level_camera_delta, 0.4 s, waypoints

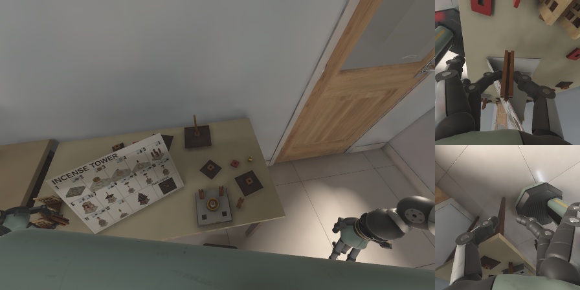R 438 735 98, -1 100 0, -37 0 -93, 30, tips 0 -25 145, 23 101 131, 0 23 146, -23 100 131. L -626 726 154, 37 91 19, -47 0 89, 14, tips 0 17 144, 23 -79 145, 0 -14 146, -23 -79 145. Base. Camera 849, 0 82 57, 100 0 0

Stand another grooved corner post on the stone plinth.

R500500501500500500499t500500500i500502498m500500500r500503497 L596494448499508500487t500480491i500500500m500528486r500501501 B500500500
